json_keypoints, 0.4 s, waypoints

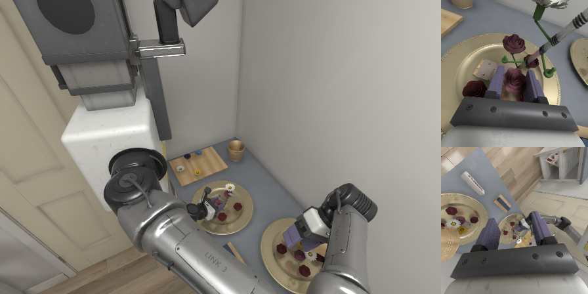R 414 -332 409, -58 2 -82, -81 11 58, 60. L 280 47 80, 81 42 -41, 46 -89 1, 37. Base. Camera 151 -542 975, 17 73 -66, 97 -23 0
{"right": {"points": [483.0, -334.6, 507.2, 446.2, -336.5, 386.2, 381.1, -327.9, 432.5]}, "left": {"points": [182.3, -2.7, 129.0, 293.1, 21.9, 80.5, 266.8, 72.8, 80.1]}, "base": [0.0, 0.0, 0.000]}

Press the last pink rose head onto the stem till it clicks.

{"right": {"points": [482.8, -334.6, 507.2, 445.9, -336.4, 386.1, 380.9, -327.9, 432.4]}, "left": {"points": [182.0, -3.9, 131.5, 292.5, 21.0, 82.9, 266.4, 71.5, 82.4]}, "base": [0.1, 0.1, 0.000]}
